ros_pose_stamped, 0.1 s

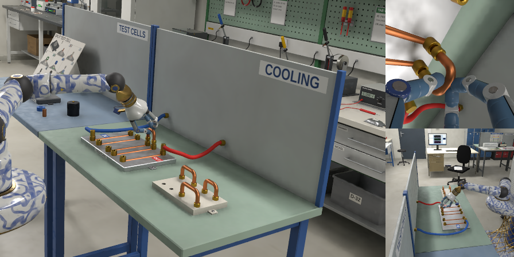R 670 293 96, 65 14 -75, 73 16 66, 7, tips 0 -16 146, 6 7 144, -6 7 144. Base. Camera -18 -1447 679, 43 86 -29, 90 -42 8
pose: {position: {x: 0.6703, y: 0.2932, z: 0.0962}, orientation: {x: 0.588, y: 0.727, z: 0.276, w: 0.221}}
gripper: {position: 0.0067}
thumb: {thumb_x: 0.0000, thumb_y: -0.0163, thumb_z: 0.1463}
index: {index_x: 0.0060, index_y: 0.0068, index_z: 0.1438}
middle: {middle_x: -0.0057, middle_y: 0.0066, middle_z: 0.1436}
base: {forward: 0.0000, left: 0.0000, turn_left: 0.000}

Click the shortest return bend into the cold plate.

pose: {position: {x: 0.6703, y: 0.2933, z: 0.0899}, orientation: {x: 0.588, y: 0.728, z: 0.276, w: 0.220}}
gripper: {position: 0.0103}
thumb: {thumb_x: 0.0000, thumb_y: 0.0097, thumb_z: 0.1303}
index: {index_x: -0.0180, index_y: -0.0102, index_z: 0.1227}
middle: {middle_x: 0.0173, middle_y: -0.0104, middle_z: 0.1226}
